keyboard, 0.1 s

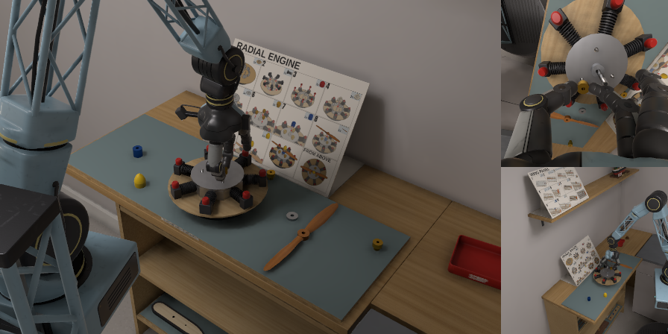R -55 813 1122, 2 100 6, 28 -7 96, 17, tips 0 -24 175, 30 95 176, 0 16 178, -30 94 176. Base. Camera 1844, 1 59 81, 100 -1 0

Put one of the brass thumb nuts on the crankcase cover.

> f1 x15
